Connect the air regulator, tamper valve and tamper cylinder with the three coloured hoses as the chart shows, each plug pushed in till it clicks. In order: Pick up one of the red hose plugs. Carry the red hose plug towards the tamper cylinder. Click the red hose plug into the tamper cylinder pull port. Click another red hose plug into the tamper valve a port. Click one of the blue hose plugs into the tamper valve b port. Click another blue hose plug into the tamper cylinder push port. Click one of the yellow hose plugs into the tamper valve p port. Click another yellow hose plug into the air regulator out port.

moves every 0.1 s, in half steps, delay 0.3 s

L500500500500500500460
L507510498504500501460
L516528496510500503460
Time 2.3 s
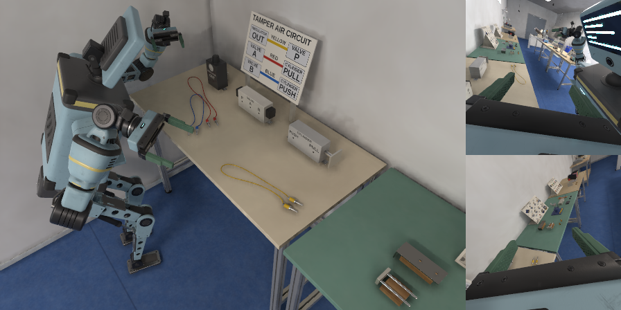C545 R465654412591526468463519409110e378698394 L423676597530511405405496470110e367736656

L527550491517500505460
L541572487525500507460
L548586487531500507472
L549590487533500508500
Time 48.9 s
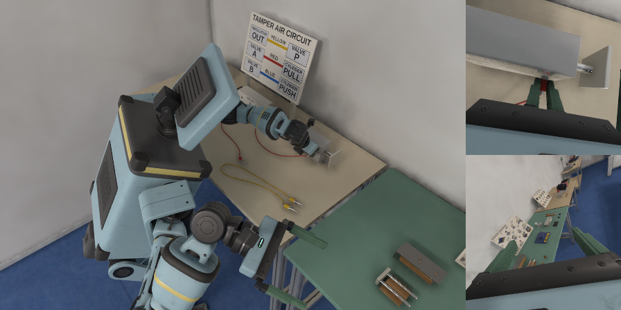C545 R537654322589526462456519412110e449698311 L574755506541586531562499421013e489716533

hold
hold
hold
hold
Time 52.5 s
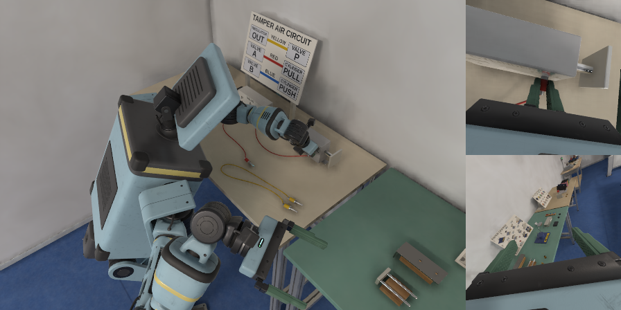C545 R537654322589526462456519412110e449698311 L574755506541586531562499421013e489716533

hold
hold
hold
hold
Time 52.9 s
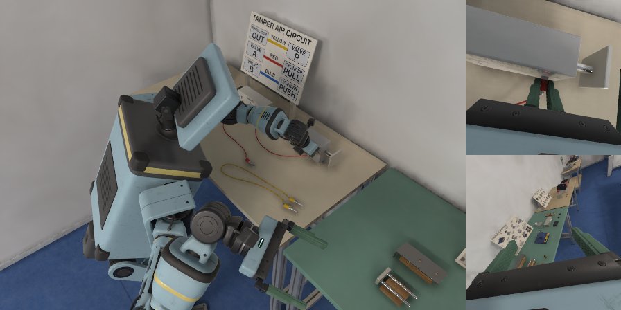C545 R537654322589526462456519412110e449698311 L574755506541586531562499421013e489716533

hold
hold
hold
hold
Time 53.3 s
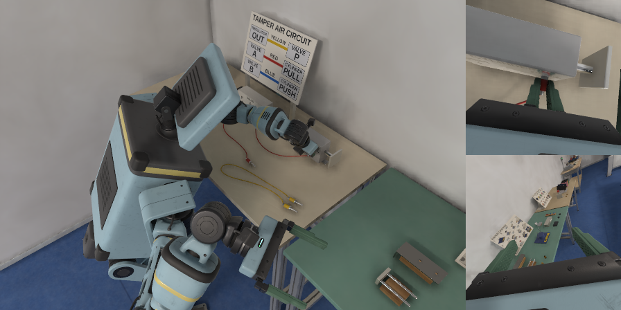C545 R537654322589526462456519412110e449698311 L574755506541586531562499421013e489716533

hold
hold
hold
hold
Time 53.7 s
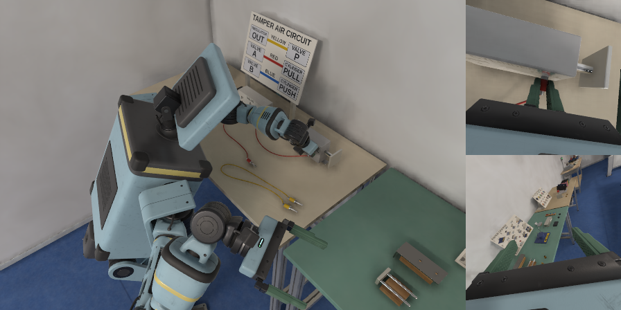C545 R537654322589526462456519412110e449698311 L574755506541586531562499421013e489716533

hold
hold
hold
hold
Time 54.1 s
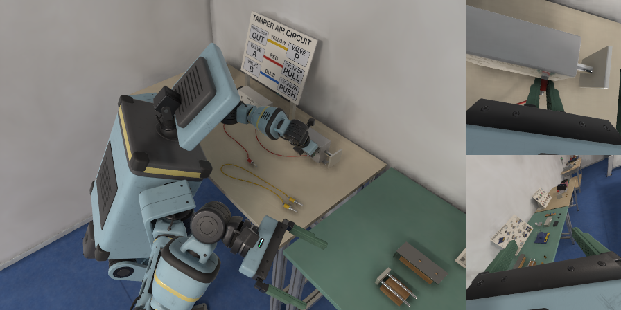C545 R537654322589526462456519412110e449698311 L574755506541586531562499421013e489716533

hold
hold
hold
hold
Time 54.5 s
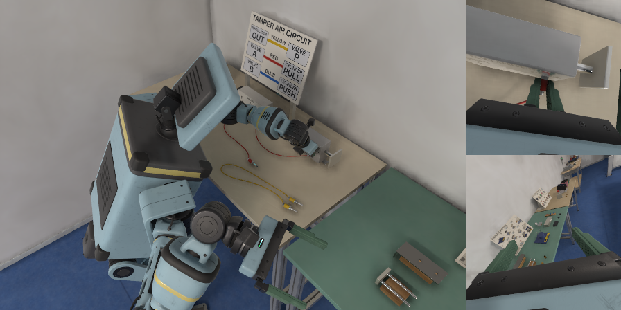C545 R537654322589526462456519412110e449698311 L574755506541586531562499421013e489716533

hold
hold
hold
hold
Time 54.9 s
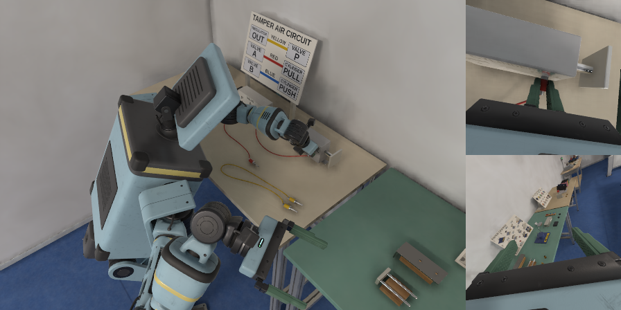C545 R537654322589526462456519412110e449698311 L574755506541586531562499421013e489716533

hold
hold
hold
hold
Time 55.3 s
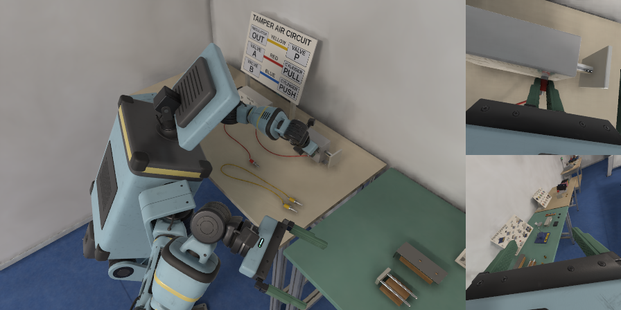C545 R537654322589526462456519412110e449698311 L574755506541586531562499421013e489716533

hold
hold
hold
hold
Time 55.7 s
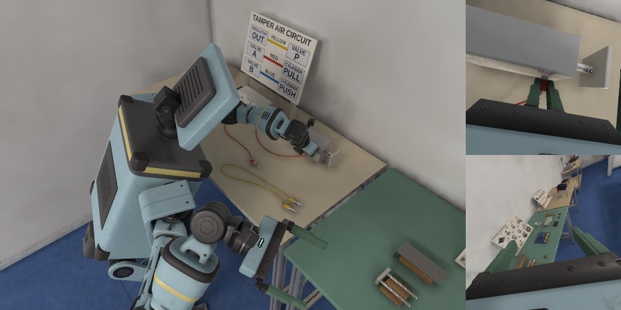C545 R537654322589526462456519412110e449698311 L574755506541586531562499421013e489716533

hold
hold
hold
hold
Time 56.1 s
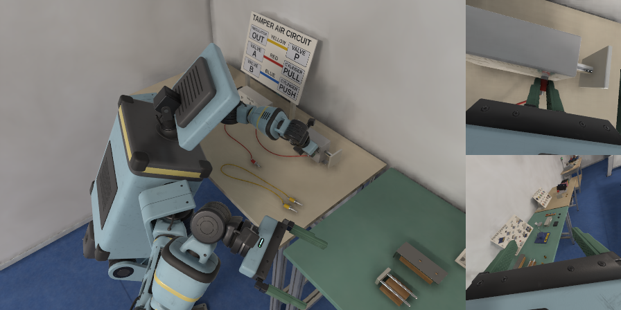C545 R537654322589526462456519412110e449698311 L574755506541586531562499421013e489716533

hold
hold
hold
hold
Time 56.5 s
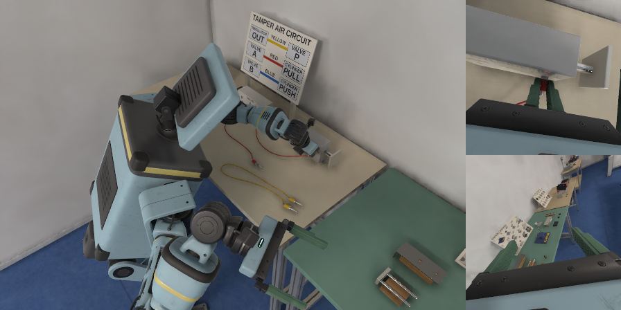C545 R537654322589526462456519412110e449698311 L574755506541586531562499421013e489716533

hold
hold
hold
hold
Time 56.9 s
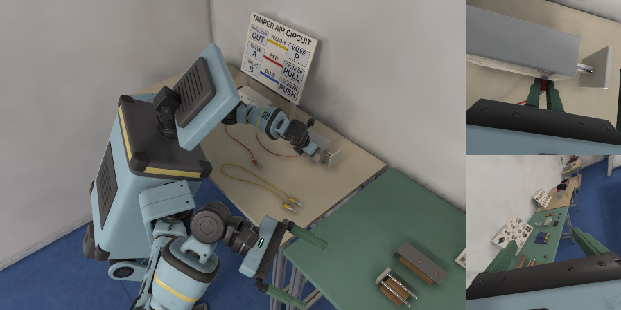C545 R537654322589526462456519412110e449698311 L574755506541586531562499421013e489716533

hold
hold
hold
hold
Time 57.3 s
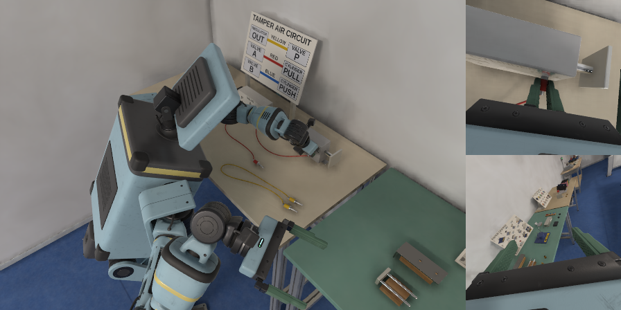C545 R537654322589526462456519412110e449698311 L574755506541586531562499421013e489716533

hold
hold
hold
hold
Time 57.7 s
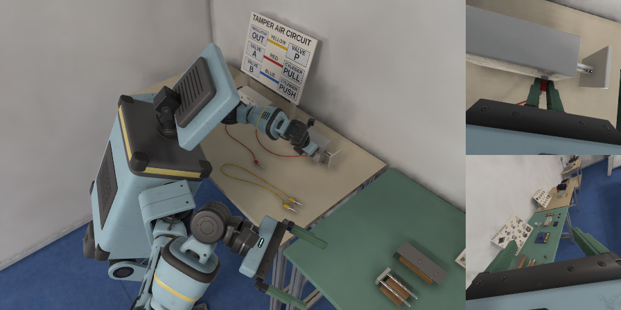C545 R537654322589526462456519412110e449698311 L574755506541586531562499421013e489716533

hold
hold
hold
hold
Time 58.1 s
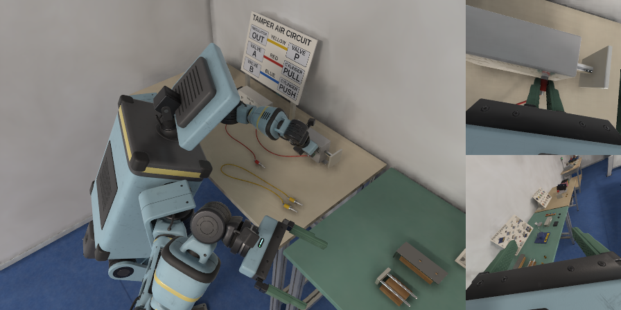C545 R537654322589526462456519412110e449698311 L574755506541586531562499421013e489716533

hold
hold
hold
hold
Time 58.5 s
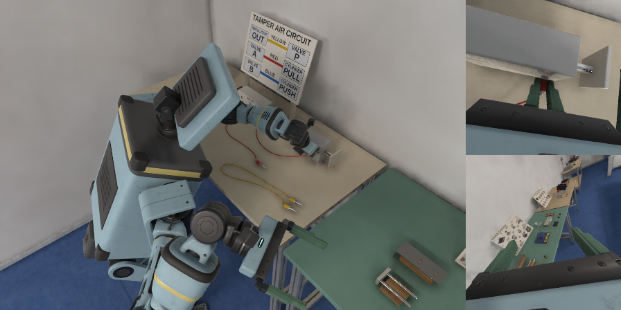C545 R537654322589526462456519412110e449698311 L574755506541586531562499421013e489716533

hold
hold
hold
hold
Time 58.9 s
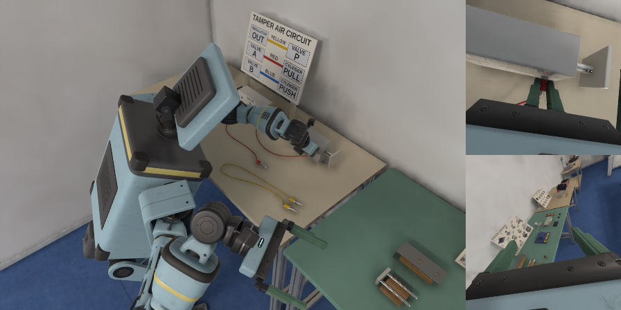C545 R537654322589526462456519412110e449698311 L574755506541586531562499421013e489716533

hold
hold
hold
hold
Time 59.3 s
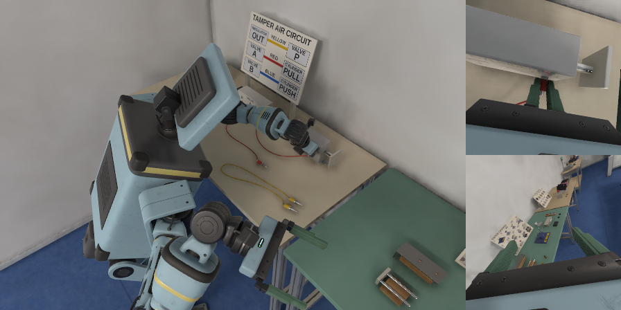C545 R537654322589526462456519412110e449698311 L574755506541586531562499421013e489716533

hold
hold
hold
hold
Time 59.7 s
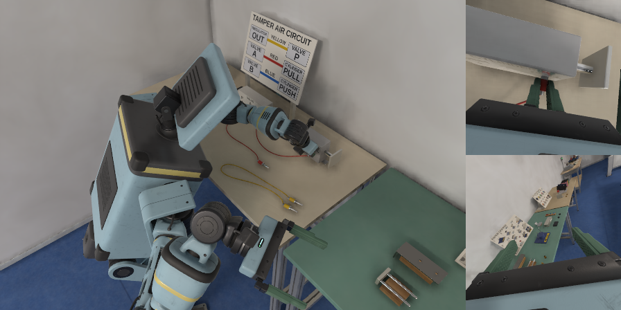C545 R537654322589526462456519412110e449698311 L574755506541586531562499421013e489716533

hold
hold
hold
hold
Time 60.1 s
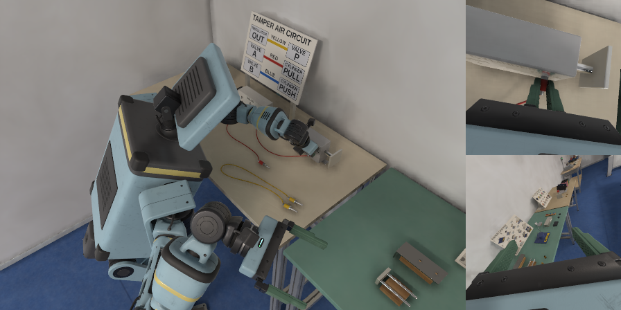C545 R537654322589526462456519412110e449698311 L574755506541586531562499421013e489716533

hold
hold
hold
hold
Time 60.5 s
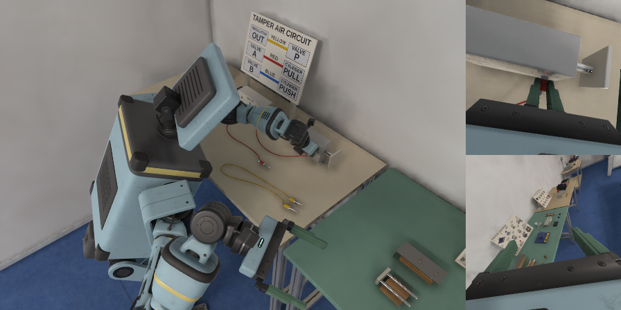C545 R537654322589526462456519412110e449698311 L574755506541586531562499421013e489716533

hold
hold
hold
hold
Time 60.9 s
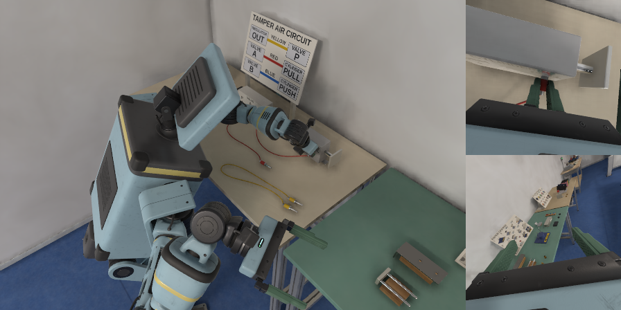C545 R537654322589526462456519412110e449698311 L574755506541586531562499421013e489716533

hold
hold
hold
hold
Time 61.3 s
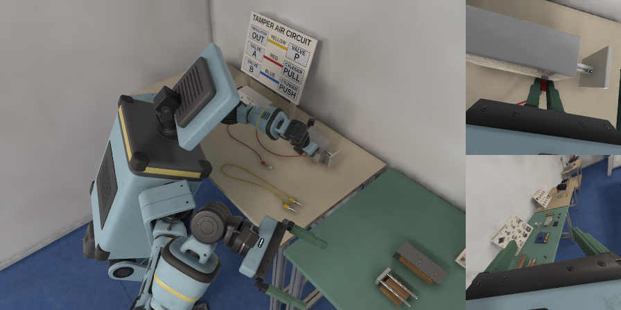C545 R537654322589526462456519412110e449698311 L574755506541586531562499421013e489716533

hold
hold
L500500500500500500500
hold
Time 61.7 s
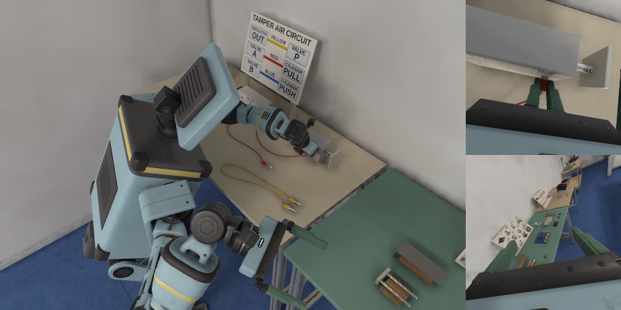C545 R537654322589526462456519412110e449698311 L574755506541586531562499421013e489716533

hold
hold
hold
L500500500500500500519
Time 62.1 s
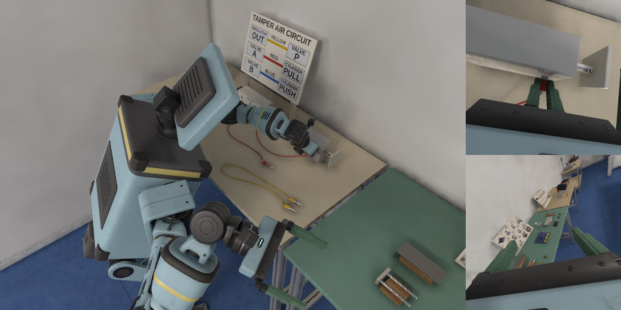C545 R537654322589526462456519412110e449698311 L574755506541586531562499421013e489716533

hold
hold
hold
L495492497
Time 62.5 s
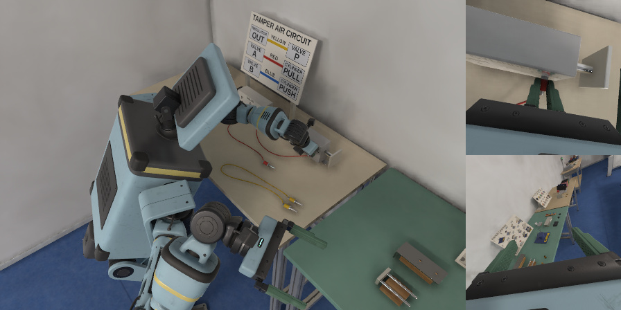C545 R537654322589526462456519412110e449698311 L574755506541586531562499421017e489716533

L486476491
L470460486500500502500
L450450485500504502500
L449460491500512500500
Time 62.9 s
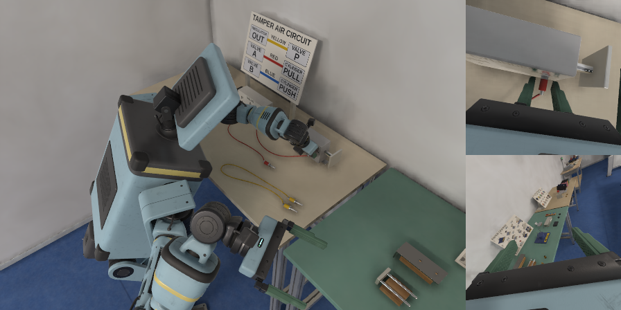C545 R537654322589526462456519412110e449698311 L574755506541586532562499421032e489716534

L466480497500524500500
L480496500500532502500
L484502501499536504500
L480502500500536502500
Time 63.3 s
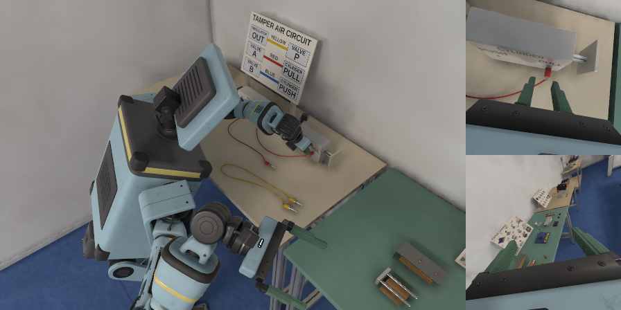C545 R537654322589526462457519412110e449698311 L564745503543586529557499418032e486714542

L473502502500536502500
L467504503500536502503
L467504503500534502500
L467502503500534500500
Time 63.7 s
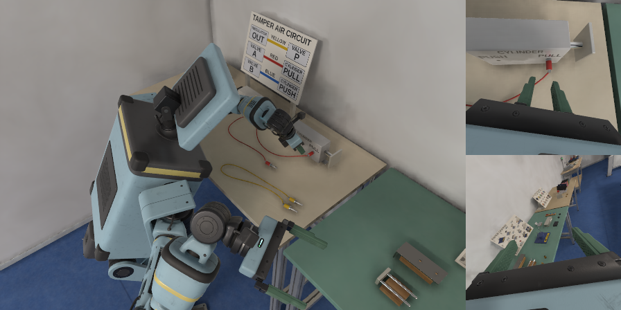C545 R537654322589526462457519412110e449698311 L561745503548586518536500407032e483715548

L466502505500536502500
L466502505500536502500
L467502503500534502500
L465502503500534502500
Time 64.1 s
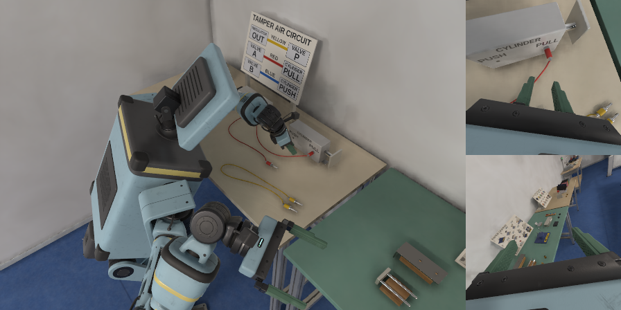C545 R537654322589526462457519412110e449698311 L553746503550586506510500401035e478717558

L465502503500536502500
L464504505500536500500
L464504505500536500500
L464502505500534502503
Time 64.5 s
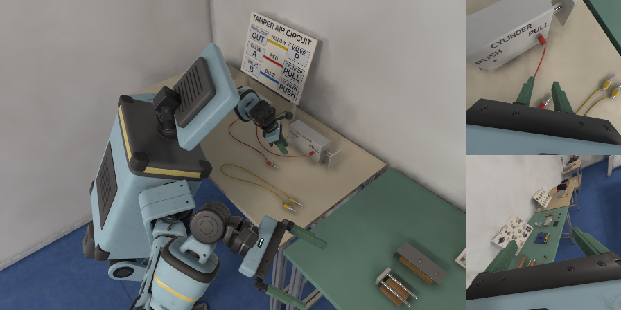C545 R537654322589526462457519412110e449698311 L546746504549587492484500401035e471718566

L464502505500534502500
L467502503500532502500
L471502504500530502500
L479502504500524500500
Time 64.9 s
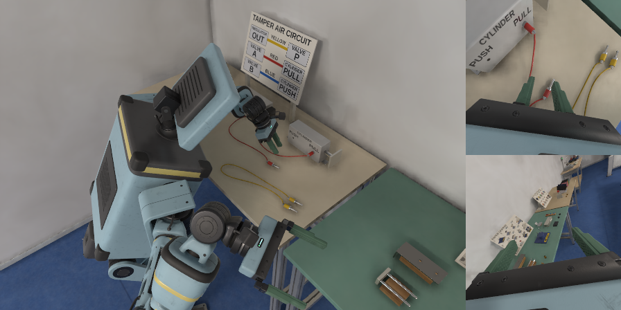C545 R537654322589526462457519412110e449698311 L538747505545587480458501409036e465720572

L485502503500516500500
L489500502500508500500
hold
hold
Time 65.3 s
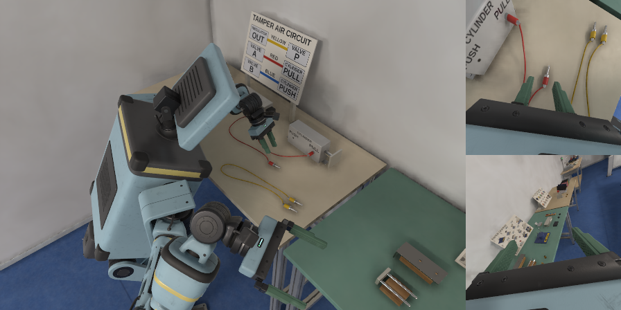C545 R537654322589526462457519412110e449698311 L531747506539587470438501421038e459721577

hold
hold
hold
hold
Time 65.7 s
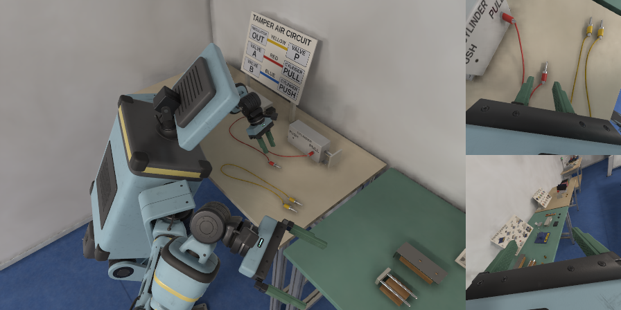C545 R537654322589526462456519412110e449698311 L530747506538587469437501423038e459721577

hold
hold
L501516496
L501536494500496502500
L502554488500494502500
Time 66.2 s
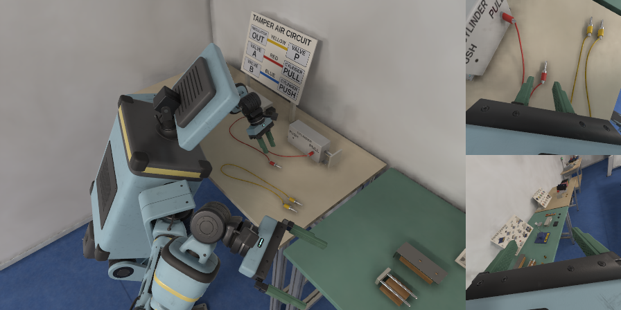C545 R537654322589526462456519412110e449698311 L530747506538587470437501423038e459721577

L509562486
L511558486500498500500e507522487
L513544488
L512528492
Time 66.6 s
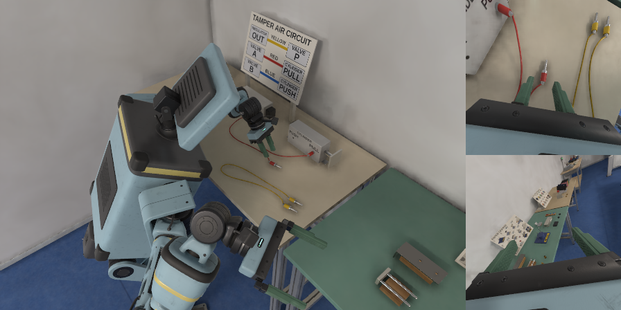C545 R537654322589526462456519412110e449698311 L531756504538588470439500421038e459726575

L508516493
hold
L500502500
L500502502500500500462
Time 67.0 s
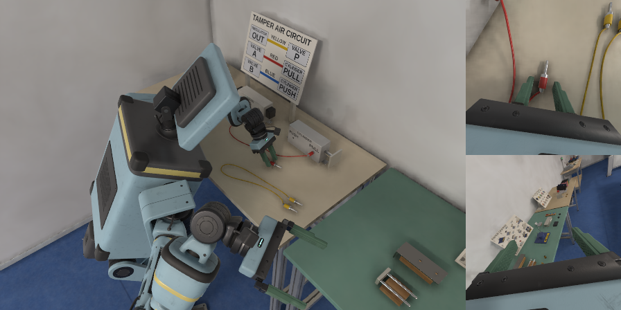C545 R537654322589526462456519412110e449698311 L534764502538588470439500421038e460729573

hold
L500500500
hold
hold
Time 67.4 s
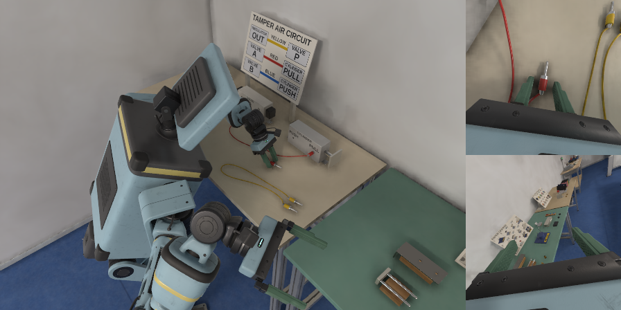C545 R537654322589526462456519412110e449698311 L534765501538588470439500421038e460729573

hold
hold
hold
hold
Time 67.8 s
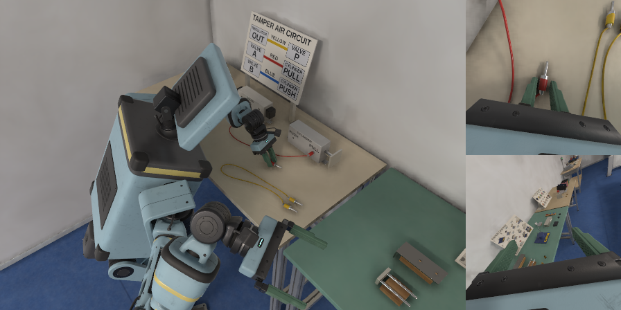C545 R537654322589526462456519412110e449698311 L534765501538588470439500421014e460729573

hold
L502480500500494500500
L499456504500490500500
L492432517500484500500
L483426531500480500500
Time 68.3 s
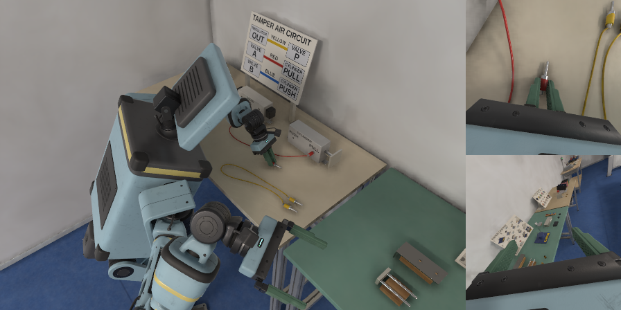C545 R537654322589526462456519412110e449698311 L534763501538588471440500420014e461728573

L479448541500472500500
L479482542502466500500
L472498555502464502500
L463500570500464502500e449490536
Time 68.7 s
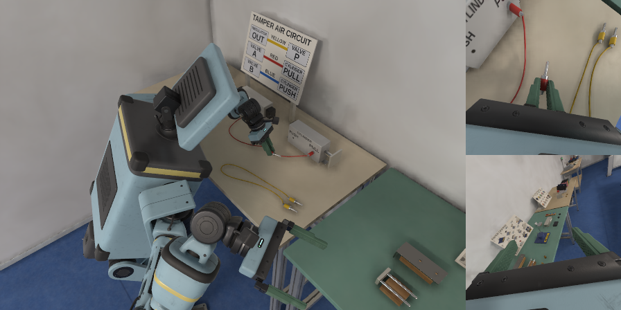C545 R537654322589526462456519412110e449698311 L531750507543587477453500412014e459722577

L457502579500464500500
L454502580500462500500
L455502578500462502500
L455502578502464502500
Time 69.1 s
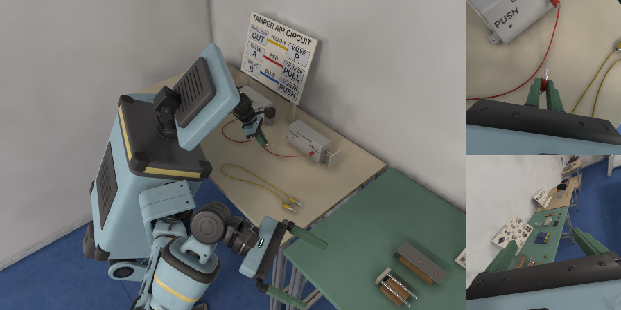C545 R537654322589526462457519412110e449698311 L525750519546588488476500403014e452721581

L455500578502464500500
L455500578500462500500
L454502580500462502500e432480522
L454502580502464502500
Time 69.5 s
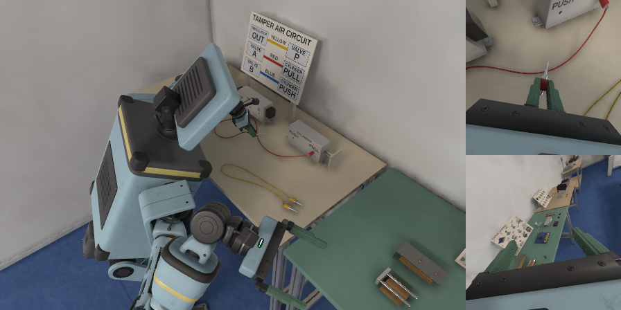C545 R537654322589526462457519412110e449698311 L514750536548588501503500400014e438720589

L453500578502464500500
L453500576500462500500
L459502569500462502500
L464502562500464502500
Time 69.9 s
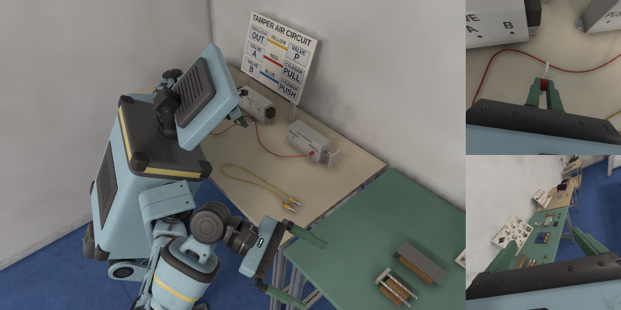C545 R537654322589526462457519412110e449698311 L504750553545588514531500405014e423717593

L471504559502470500500
L479508561502476500500
L502518558500486500500
L526524549500496500500
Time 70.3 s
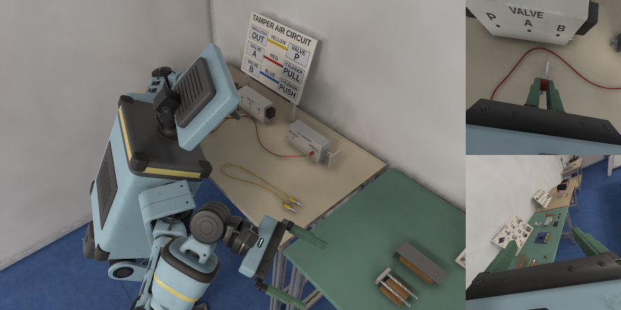C545 R537654322589526462457519412110e449698311 L495751567539588526555500417014e411714595

L533520536
L528508524
L516502512
hold
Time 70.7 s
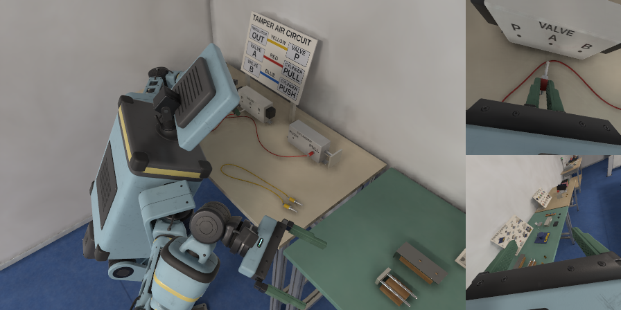C545 R537654322589526462456519412110e449698311 L497755579537588529562500421014e406714595

L500500500
hold
hold
hold
L502500502
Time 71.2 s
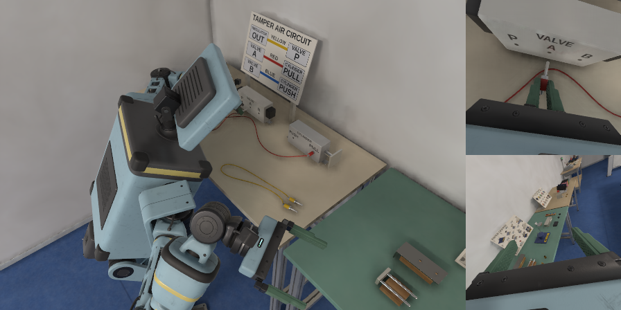C545 R537654322589526462456519412110e449698311 L500755581537588529562500421014e409715594

L505500505
L509500508
L509500508
L509500508500500498500
L509500508
L509500506
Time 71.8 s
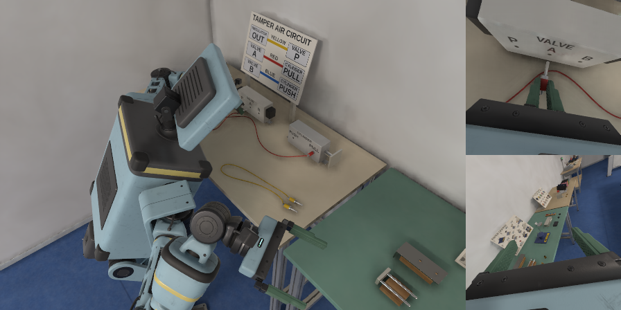C545 R537654322589526462456519412110e449698311 L501755582537588529562500421014e409716594

L509500506
L509500506
L509500508
L510500508
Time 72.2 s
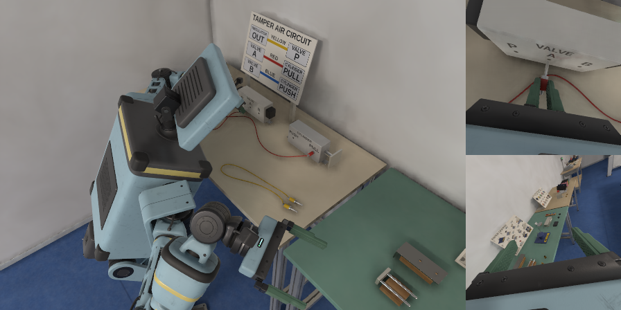C545 R537654322589526462456519412110e449698311 L503755584538588529562500421014e410716594

L510500508502500498500e508492500
L509500508e506494499
L509500508
L510500510
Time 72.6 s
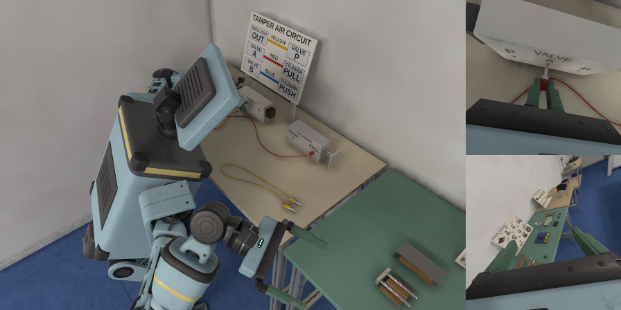C545 R537654322589526462456519412110e449698311 L505755585538588529562500421014e411716594

L514500513
L514500513502498498500
L512500511
L514500513
